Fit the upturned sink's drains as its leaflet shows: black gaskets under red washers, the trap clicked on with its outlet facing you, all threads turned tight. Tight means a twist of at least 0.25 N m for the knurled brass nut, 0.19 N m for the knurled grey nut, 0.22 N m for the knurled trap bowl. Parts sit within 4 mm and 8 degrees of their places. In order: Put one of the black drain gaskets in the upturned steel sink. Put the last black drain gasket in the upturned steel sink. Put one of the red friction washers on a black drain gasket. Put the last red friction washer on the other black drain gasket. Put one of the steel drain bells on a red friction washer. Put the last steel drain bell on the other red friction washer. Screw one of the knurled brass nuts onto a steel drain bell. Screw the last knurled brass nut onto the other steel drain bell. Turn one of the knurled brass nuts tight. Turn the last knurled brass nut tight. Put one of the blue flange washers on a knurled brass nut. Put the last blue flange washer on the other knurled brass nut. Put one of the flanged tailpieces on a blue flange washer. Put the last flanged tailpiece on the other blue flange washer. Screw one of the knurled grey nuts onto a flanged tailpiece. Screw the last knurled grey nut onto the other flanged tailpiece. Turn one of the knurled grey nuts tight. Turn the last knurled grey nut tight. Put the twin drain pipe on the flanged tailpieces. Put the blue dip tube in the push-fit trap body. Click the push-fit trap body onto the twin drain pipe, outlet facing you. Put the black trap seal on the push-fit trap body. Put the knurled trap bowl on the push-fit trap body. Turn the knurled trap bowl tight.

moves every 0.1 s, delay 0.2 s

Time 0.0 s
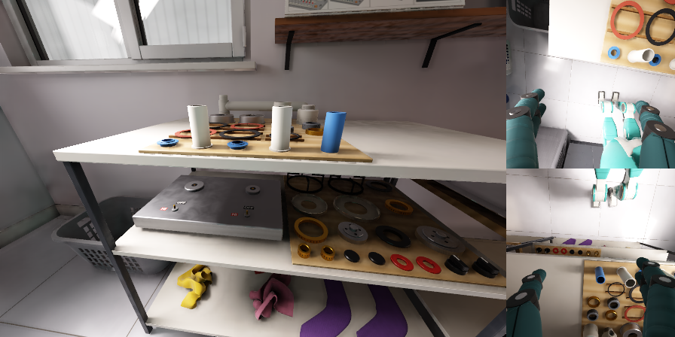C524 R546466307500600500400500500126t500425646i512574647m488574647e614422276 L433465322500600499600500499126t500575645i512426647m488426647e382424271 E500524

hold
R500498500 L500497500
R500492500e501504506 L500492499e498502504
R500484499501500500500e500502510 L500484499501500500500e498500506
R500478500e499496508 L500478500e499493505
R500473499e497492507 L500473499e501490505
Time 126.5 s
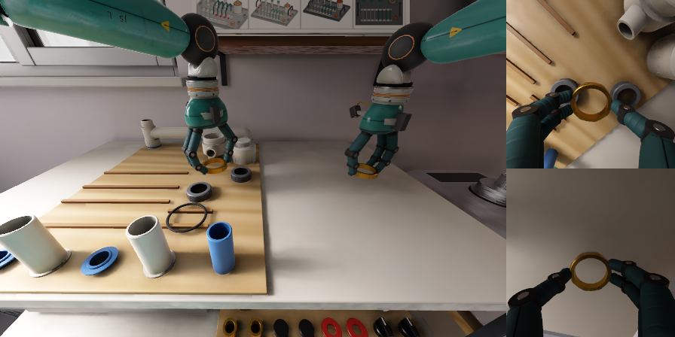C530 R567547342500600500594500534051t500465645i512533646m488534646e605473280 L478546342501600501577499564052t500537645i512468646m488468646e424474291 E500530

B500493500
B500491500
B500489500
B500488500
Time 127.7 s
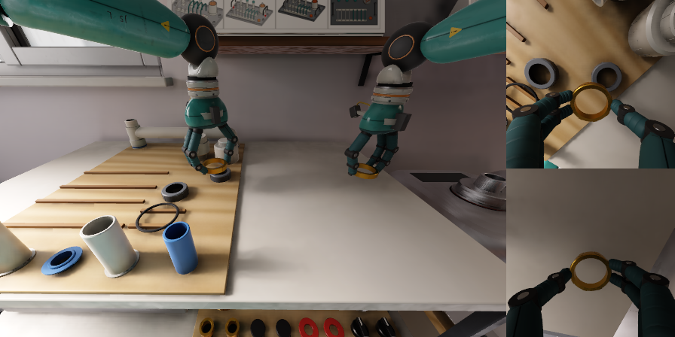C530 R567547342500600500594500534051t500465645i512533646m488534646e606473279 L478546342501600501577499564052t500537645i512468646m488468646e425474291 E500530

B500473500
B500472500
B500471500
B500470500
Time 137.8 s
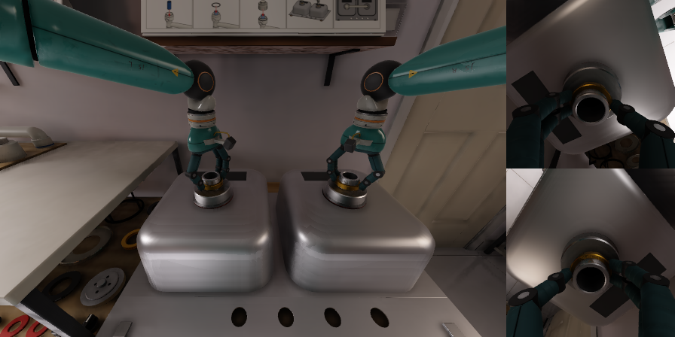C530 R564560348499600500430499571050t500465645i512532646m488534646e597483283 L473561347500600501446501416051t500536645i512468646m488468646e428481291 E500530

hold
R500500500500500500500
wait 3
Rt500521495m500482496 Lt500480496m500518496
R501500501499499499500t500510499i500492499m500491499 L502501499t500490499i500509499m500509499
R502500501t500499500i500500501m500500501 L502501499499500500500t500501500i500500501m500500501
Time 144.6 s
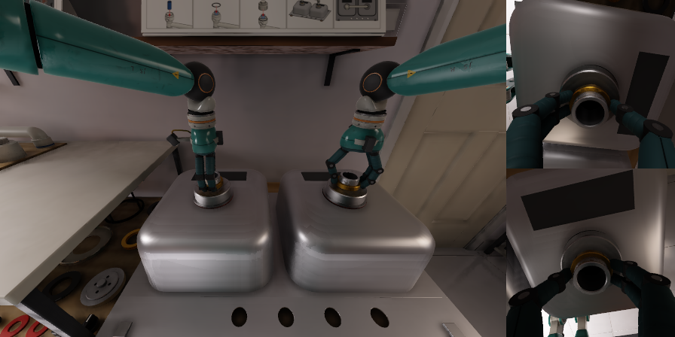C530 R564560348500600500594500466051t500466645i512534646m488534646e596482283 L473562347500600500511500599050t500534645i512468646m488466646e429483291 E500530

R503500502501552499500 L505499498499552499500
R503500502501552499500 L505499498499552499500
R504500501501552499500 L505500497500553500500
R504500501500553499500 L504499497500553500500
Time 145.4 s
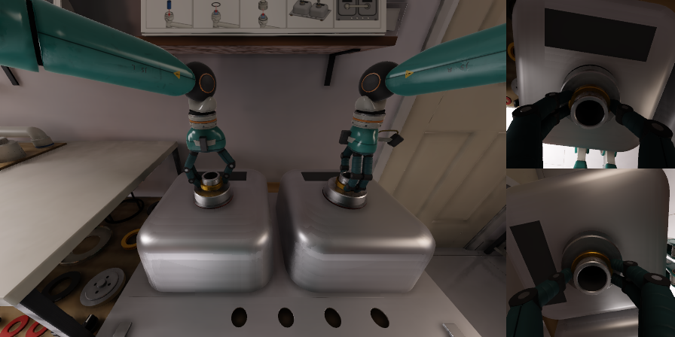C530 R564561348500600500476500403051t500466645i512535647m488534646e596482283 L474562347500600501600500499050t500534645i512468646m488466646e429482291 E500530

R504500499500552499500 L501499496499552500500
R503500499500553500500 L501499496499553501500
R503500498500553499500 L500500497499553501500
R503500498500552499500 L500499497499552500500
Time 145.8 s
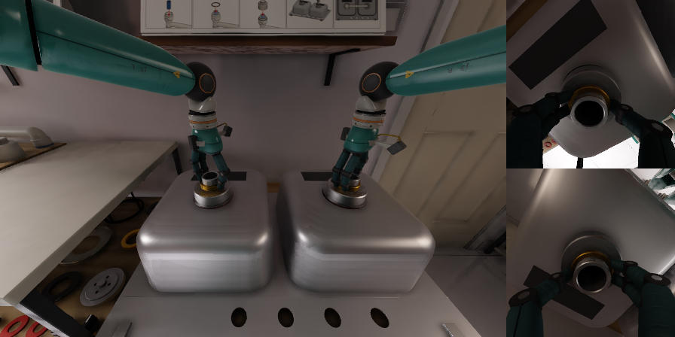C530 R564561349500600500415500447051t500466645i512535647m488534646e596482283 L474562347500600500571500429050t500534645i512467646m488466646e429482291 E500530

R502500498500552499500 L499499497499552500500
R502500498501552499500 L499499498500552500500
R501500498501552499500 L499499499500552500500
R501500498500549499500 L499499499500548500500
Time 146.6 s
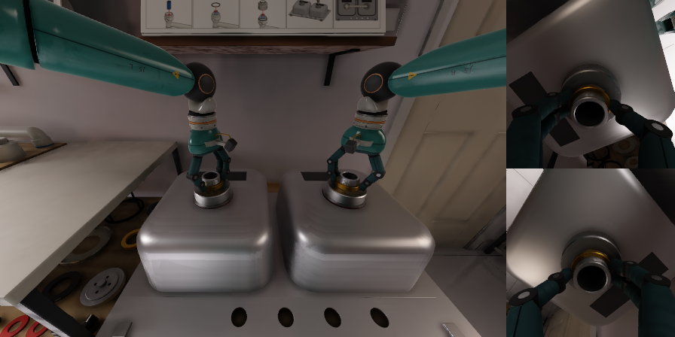C530 R565561348500600501430499572051t500466645i512535647m488534646e597484282 L474562346500600500446500416050t500534645i512468646m488466646e429481291 E500530

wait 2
Rt500511498i500490499m500491499 Lt500489498i500509499m500510499
R500500500499499500500t500499500i500499500m500499500 L500499500500499500500t500499500i500501500m500501500
R500500500499498500500t500499500i500501500m500501500 L500499500500498500500t500501500i500499500m500499500
R500500500500494499500t500498500i500503500m500503500 L500500500500494500500t500502500i500497500m500497500
R501500500500476500500t500497500i500504500m500504500 L500500500500476500500t500503500i500496500m500496500
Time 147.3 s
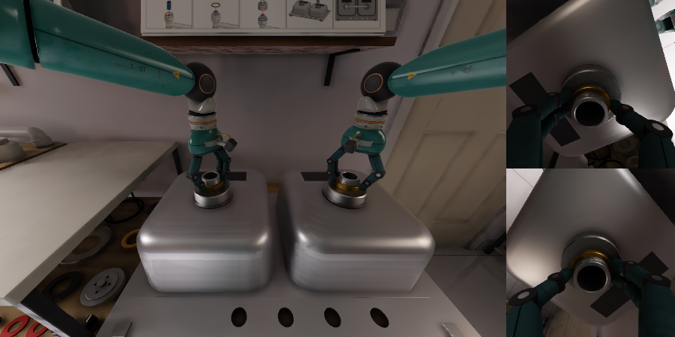C530 R565561348500600500429500571055t500464645i512536647m488535646e596484283 L474562346500600500448500415053t500536645i512466647m488464647e429481291 E500530

R501500500500456500500t500493500i500506500m500506500 L500500500500456500500t500506500i500492500m500494500
R500500501500447500500t500494500 L501500499500447500500t500506500i500494500
R500499501499444500500i500502500m500503500 L501500499500445499500m500498500
R500499501499444500500t500499500 L501500500500445499500
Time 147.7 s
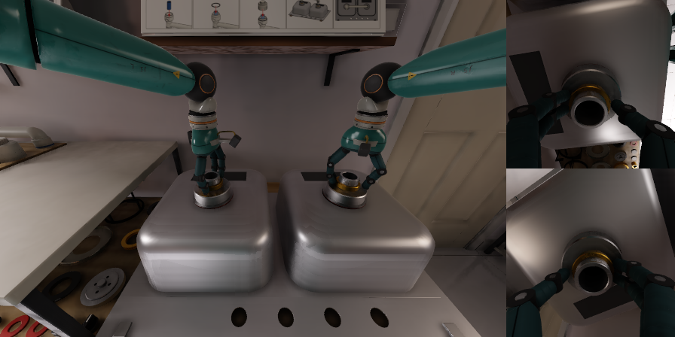C530 R565561348500600500403500523065t500459645i512541647m488540646e597483283 L474562346500600500500500400064t500541645i512460647m488459647e429482291 E500530

R500500500500445500500 L500500501500444500500
R499500500500445501500 L501500500500444500500
R500500501499444501500 L501500500500445500500
R500500501499444500500 L500500500500445500500
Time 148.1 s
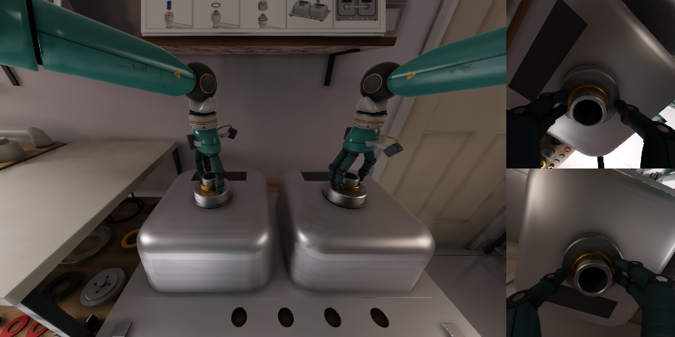C530 R565561348500600500412501452067t500458645i512542647m488541646e596483283 L474562346500600500567500426067t500543645i512459647m488459647e429482291 E500530

R499500500500445500500 L500500501501445500500
R499500500500445500500 L500500501501445500500
R500499500500445500500 L500500500500444500500
R499500500499444500500 L499500500500444500500
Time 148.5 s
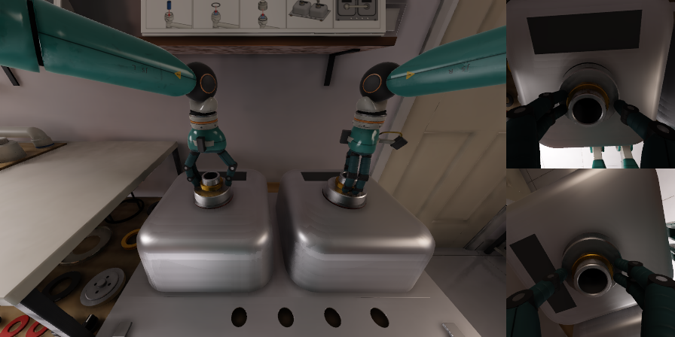C530 R565561349500600500487500401067t500458645i512542647m488541646e596482283 L474562347500600500600500509067t500543645i512459647m488459647e429482291 E500530

R499500500499444500500 L499500501500445500500
R499500500500445501500 L499500501500445500500
R500499500500445501500 L500500500500445500500
R500500499499445500500 L500499500501445500500
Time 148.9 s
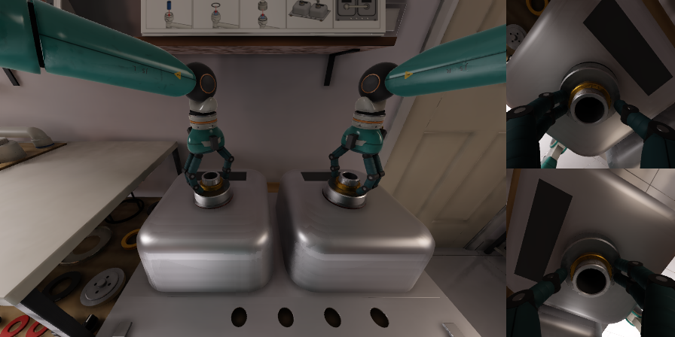C530 R564561348500600500556500417067t500458645i512542647m488541646e596482284 L474562347500600500568500573067t500543645i512459647m488459647e429483291 E500530

R499500499499444500500 L500500500501445500500
R499500500500444501500 L499500500500445500500
R500500500500445501500 L499500500500444500500
R501500499500445500500 L500500500500444500500
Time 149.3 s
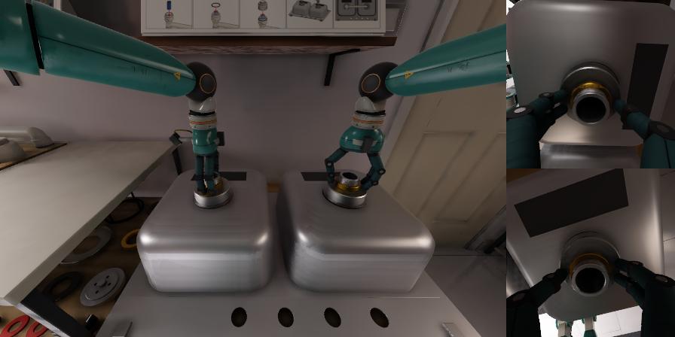C530 R564561348500600500599500486067t500458645i512542647m488541646e596482284 L474562347500600500492500600067t500543645i512459647m488459647e429483290 E500530

R501500499500445500500 L500500500500445500500
R500499500499445500500 L499500500500445500500
R500500500499445500500 L499500499500445500500
R500500500499444500500 L499500499501445500500
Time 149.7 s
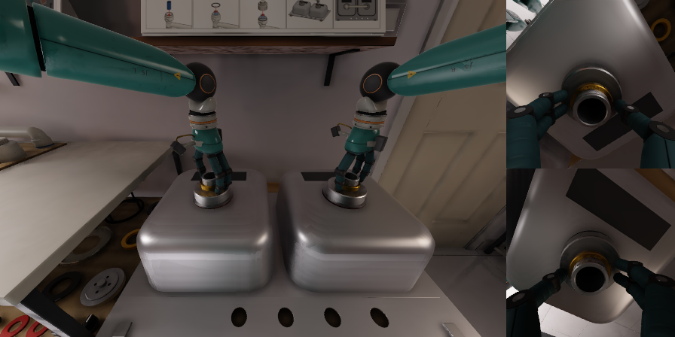C530 R564561348500600500577500564067t500458645i512542647m488541646e596481283 L474562347500600500421500561067t500543645i512459647m488459647e429484290 E500530

R501500499499444501500 L500500499501445500500
R501500500499445501500 L501500499500444500500
R501501500500449500500 L500500500500448500500
R500500500500468500500 L500500500500468500500
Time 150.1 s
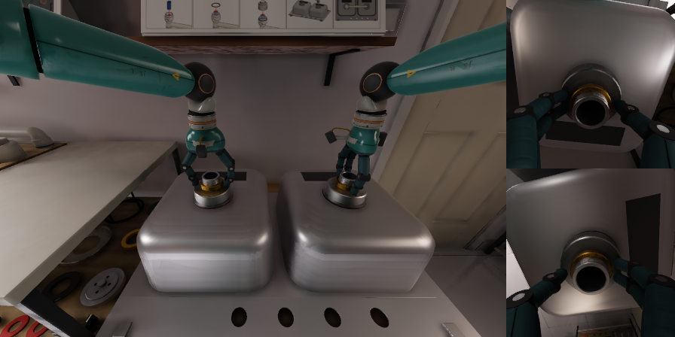C530 R564561348500600500504500600067t500458645i512542647m488541646e596481284 L473562346500600500402500482067t500543645i512459647m488459647e428484290 E500530

R501499500500488500500
L500500500500498500500
hold
R500501500
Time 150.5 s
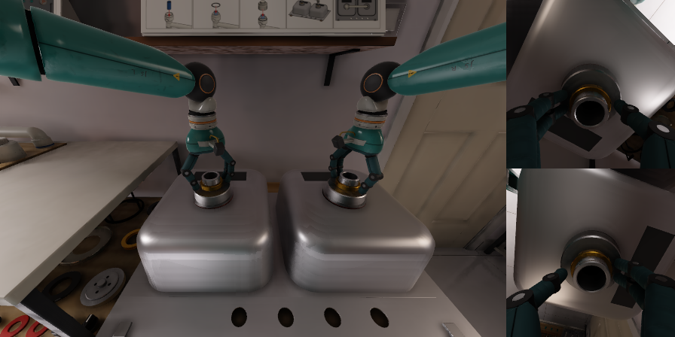C530 R565560348500600500465500594067t500458645i512542647m488541646e596481283 L474562346500600500416500446067t500543645i512459647m488459647e428485290 E500530

Rt500504500i500496500m500496500 Lt500496500i500504500m500504500
Rt500505500i500495500m500495500 Lt500495500i500505500m500505500
Rt500505500i500495500m500495500 Lt500495500i500505500m500505500
Rt500505500i500495500m500495500 Lt500495500i500505500m500505500
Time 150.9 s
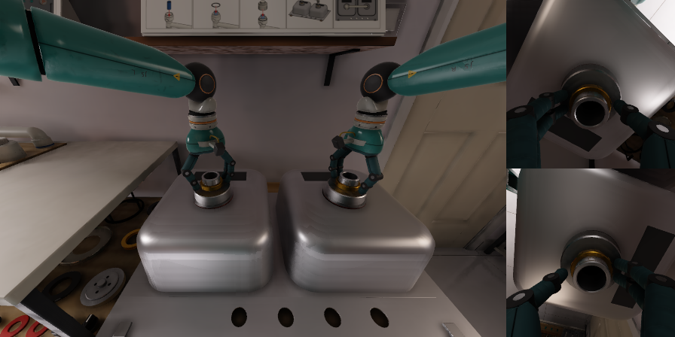C530 R565561348500600500466500594064t500459645i512540647m488540647e596481283 L474562346500600500416500446064t500541645i512460647m488460647e429485290 E500530

Rt500505500i500495500m500495500 Lt500495500i500505500m500505500
Rt500505500i500495500m500495500 Lt500495500i500505500m500505500
Rt500501500i500499500m500499500 Lt500501500i500505500m500500499
Rt500508499i500494499m500494499 Lt500496499i500503499m500503499
Rt500517496i500487497m500488497 Lt500487497i500509498m500510498
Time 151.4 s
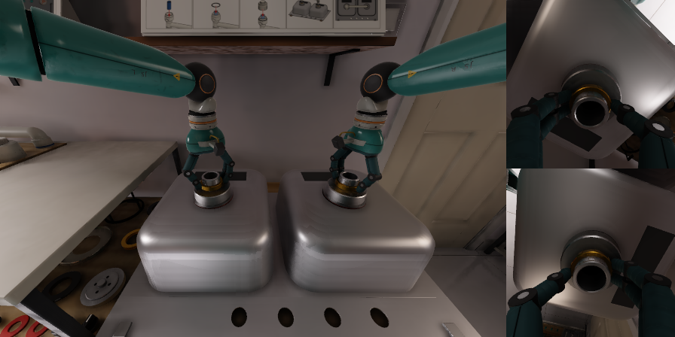C530 R565561348500600500466500594052t500465646i512536647m488534647e596481283 L474562346500600500416500446053t500536645i512467647m488465646e428485290 E500530

Rt500523494i500482496m500483496 Lt500479495i500514497m500516497
R500500500500504500500 L500500500500504500500t500477494i500516496m500518496
R499499500500522500500t500523493i500481496m500482496 L500499500500522500500t500477494i500517496m500518496
R499499500500541500500 L500499501500541500500
R499499500501550500500 L500500501500550500500
R499500501501552500500 L501500501500552499500
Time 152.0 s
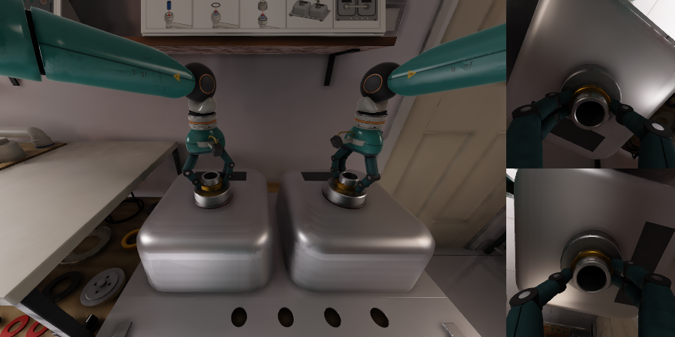C530 R565561348500600500488500599050t500466645i512535647m488533646e596481283 L473562346500600500406499466050t500534645i512468646m488466646e428485290 E500530

R499500501501552500500 L501499501500552499500
R499499502501552499500 L502499501500552500500
R499499502500552500500 L502500501500552500500
R500499502501552500500 L503500501499552500500
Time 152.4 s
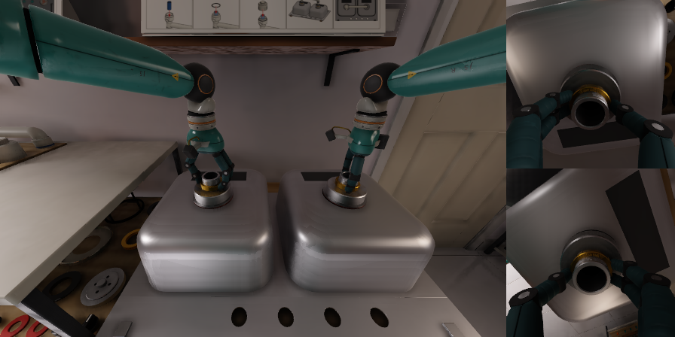C530 R564561348500600500552500585050t500466645i512534647m488533646e597482283 L473562347500600500405500532050t500534645i512468646m488466646e428484290 E500530

R500499503501552499500 L503499501499552500500
R501499503501552499500 L504499501500552500500
R501499503501552499500e499497501 L504500500500552499500
R502500503501552499500 L504499500500553499500
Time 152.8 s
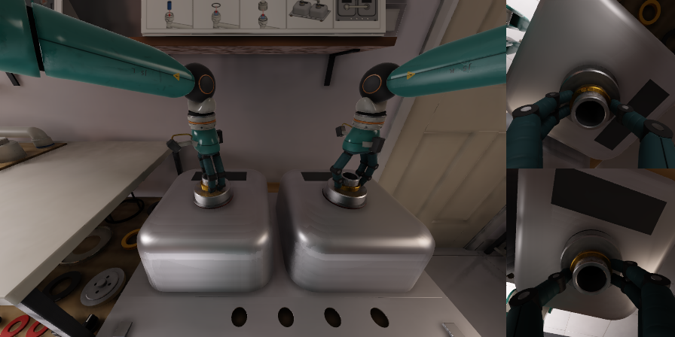C530 R564561348500600499599500514050t500466645i512534647m488533646e596482283 L473562347499600500464500593050t500534645i512468646m488466646e429483290 E500530

R502499503501553499500 L505499499499553500500
R503499503501553499500 L505500499499552500500
R504499503501552499500 L505499498499552500500
R504499502501552499500 L505499498499552499500
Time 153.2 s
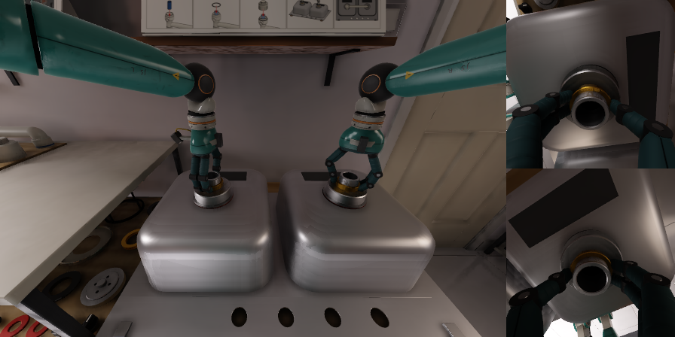C530 R564561348500600499586500448050t500466645i512535647m488533646e596482284 L473562347500600500531500595050t500534645i512468646m488466646e429483291 E500530

R504499502500553499500 L504500497499552499500
R505499501500552499500 L504499497500552500500
R505499501500552499500 L504499497499553500500
R505499500500552499500 L503499496499553500500
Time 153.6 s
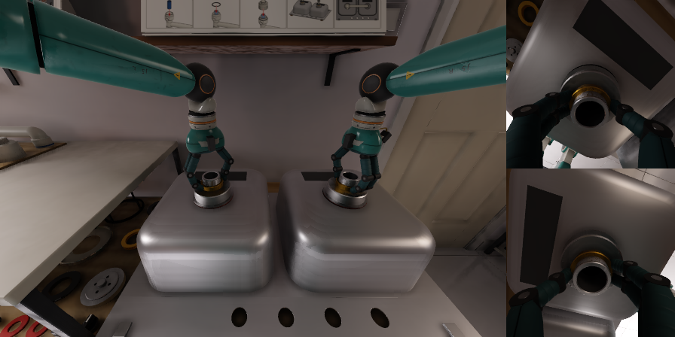C530 R563561348499600500524500403050t500467645i512535647m488533646e596482283 L473562347500600500589500546050t500534645i512468646m488466646e429483291 E500530

R505499500500553499500 L503500496499552500500
R504500499500553499500 L502500496499552501500
R504500499500552499500 L502499496500552501500
R504499498500552499500 L501499496500552500500
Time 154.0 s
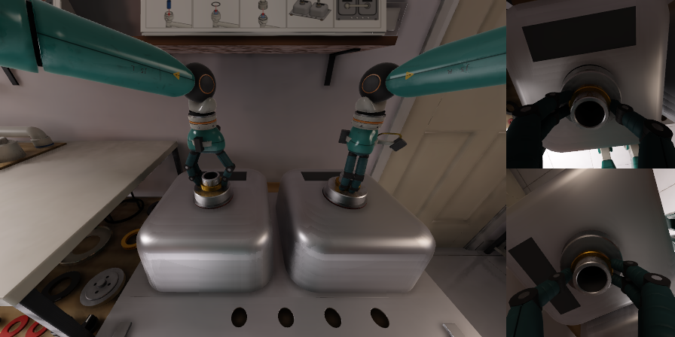C530 R564561349499600500441500420050t500467645i512535647m488533646e596483283 L474562347500600500592500461050t500534645i512468646m488466646e429482291 E500530

R503499498500552499500 L500500497499552500500
R503500498500552499500 L500500497499552501500
R502500497500552499500 L500499498500552501500
R502500497500553499500 L500499498500552500500
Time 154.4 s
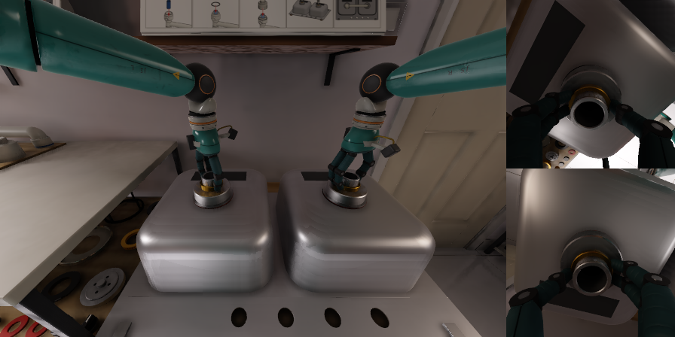C530 R564561349500600500401500484050t500467645i512535647m488533646e596483283 L474562347500600500538500407050t500534645i512467647m488465646e429482291 E500530

R501500498500552500500 L499499499499552500500
R501500498500549499500e501498500 L499500499500548500500
R500500498500531499500 L500500499500530500500
L500499500500511500500
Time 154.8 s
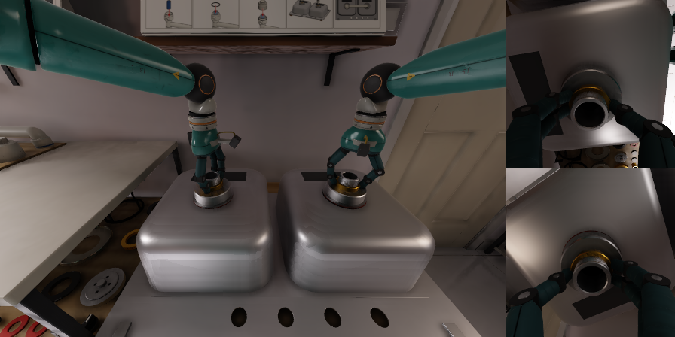C530 R565561348500600500414499550050t500467645i512535647m488533646e597484283 L474562346500600500470500404050t500534645i512467647m488465646e429482291 E500530

hold
hold
hold
hold
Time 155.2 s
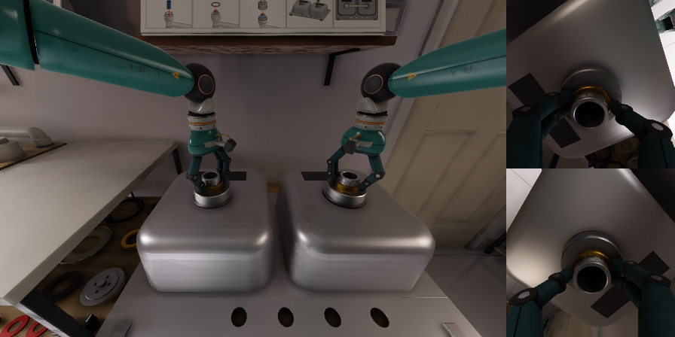C530 R565561348500600501430499572050t500467645i512535647m488533646e597483283 L474562346501600500446500416050t500534645i512468646m488465646e428482291 E500530

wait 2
Rt500511498i500490499m500491499 Lt500489498i500509499m500510499
Rt500499500i500499500m500499500 Lt500499500i500501500m500501500
R500500499499498499500t500499500i500501500m500501500 L500498500500499501500t500501500i500498500m500499500
R500500499499495500500t500498500i500503500m500503500 L500499500500494501500t500502500i500497500m500497500
R500500499500482500500t500497500i500504500m500503500 L500499500500476500500t500503500i500496500m500496500
R500500500500468500500t500493500i500506500m500506500 L500500500500458500500t500506500i500493500m500494500
R500500500499462500500i500506500m500506500 L500500500500449500500t500507500
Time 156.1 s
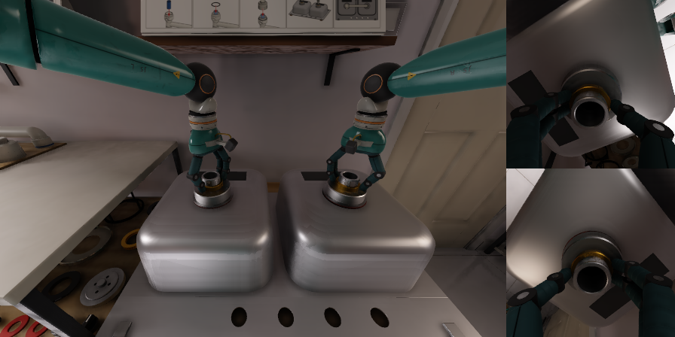C530 R565561348500600500422500563056t500464645i512538647m488537647e597483283 L474562346500600500461500408056t500537645i512464647m488462647e429481291 E500530

R500500501499461500500i500504500m500506500 L501500500500447500500t500504500m500498500
R500500501500461500500i500501500 L501500500501447500500
R500500500500461500500i500499500 L501500500501447500500
R500500500500462500500 L500500500500447499500
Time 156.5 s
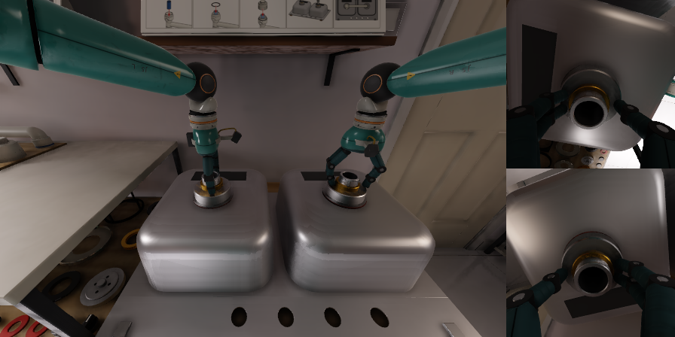C530 R565561348500600500400500510068t500458645i512543647m488543647e596483283 L474562346500600500537500407067t500542645i512459647m488458647e429482291 E500530

R500500501500462500500 L500500500500447499500
R500500501500461500500i500499500m500499500 L500500500500448500500
R500500500499461500500 L500500500500448500500
R500500500499461500500 L500500500500447500500
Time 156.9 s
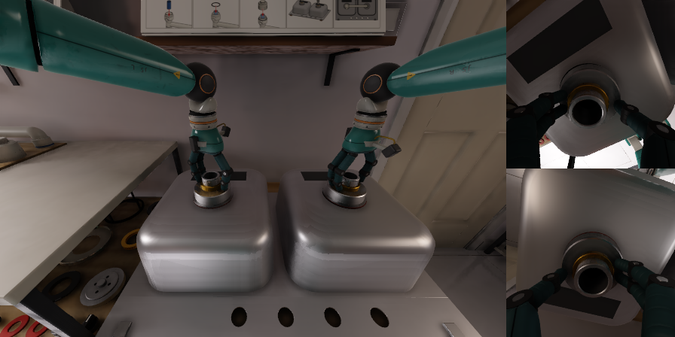C530 R565561348500600500412500453068t500458645i512542647m488543647e596483283 L474562347500600500592500461067t500542645i512459647m488458647e429482291 E500530

R499500501500461500500m500499500 L500500501500447500500
R499500501500461500500 L500500501500447500500
R500500500500461500500m500499500 L500500500500447500500
R500500500500462500500 L500500500500448500500
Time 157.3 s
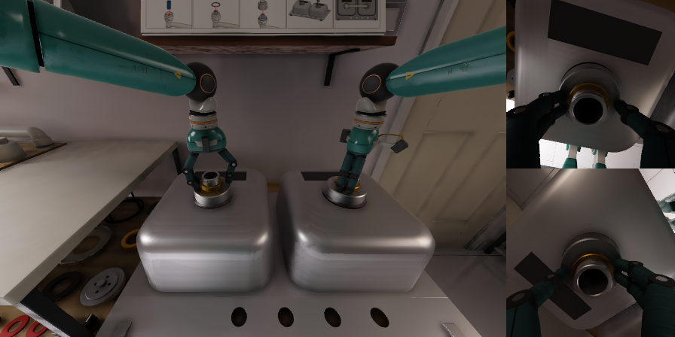C530 R564561349500600500446500416068t500458645i512542647m488543647e596482283 L474562347500600500596500529067t500542645i512459647m488458647e429482291 E500530

R500500500500462500500m500499500 L500500501501448500500
R499500500499461501500 L499500501501447500500
R500500500499461501500 L499500500500447500500
R499499500500461500500 L499500500500447500500
